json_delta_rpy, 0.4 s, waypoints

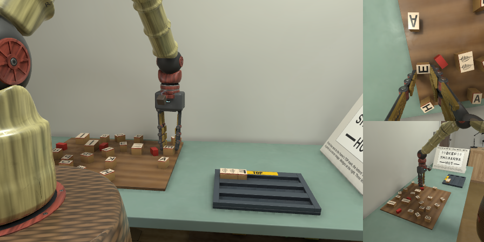R 651 -307 42, -1 1 -100, 39 92 0, 33. Base. Camera -392 -195 386, 96 -14 -25, -14 -99 0

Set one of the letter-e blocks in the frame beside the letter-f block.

{"arm": {"position": {"x": 0.4, "y": -0.3, "z": 5.8}, "rotation": {"roll": -0.1, "pitch": -0.1, "yaw": 0.0}, "grip": 0.18}, "base": {"forward": 0.6, "left": 0.3, "turn_left": 0.0}}
